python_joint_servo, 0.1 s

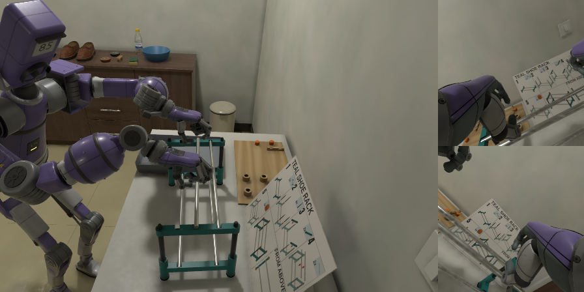R joints 111 15 -59 68 37 -61 20, 757 -30 269, 43 -6 -90, 83 41 37, 15, tips 18 26 107, 18 68 108, 6 44 74, -10 40 66. L joints 117 36 -70 100 31 -89 82, 670 150 287, 42 -2 -91, -83 -41 -38, 15, tips 18 -26 106, 17 -68 107, 6 -43 73, -10 -41 65. Torso joints 364. Base. Camera 1036 -598 830, -30 77 -56, 92 39 4
right.servo_j([1.944, 0.266, -1.024, 1.182, 0.643, -1.058, 0.350])
right.gripper.move(0.015)
right.move_thumb(0.018, 0.026, 0.107)
right.move_index(0.018, 0.068, 0.108)
right.move_middle(0.006, 0.044, 0.074)
right.move_ring(-0.010, 0.040, 0.066)
left.servo_j([2.035, 0.637, -1.224, 1.745, 0.545, -1.551, 1.427])
left.gripper.move(0.015)
left.move_thumb(0.018, -0.026, 0.106)
left.move_index(0.017, -0.068, 0.107)
left.move_middle(0.006, -0.043, 0.073)
left.move_ring(-0.010, -0.041, 0.065)
torso.move(0.364)
base.move(0.000, 0.000, 0.000)

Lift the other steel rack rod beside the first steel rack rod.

right.servo_j([1.942, 0.271, -1.023, 1.187, 0.641, -1.055, 0.350])
right.move_thumb(0.018, 0.025, 0.108)
right.move_index(0.018, 0.067, 0.107)
right.move_ring(-0.010, 0.041, 0.066)
left.servo_j([1.983, 0.725, -1.215, 1.824, 0.535, -1.520, 1.433])
left.move_ring(-0.010, -0.041, 0.066)
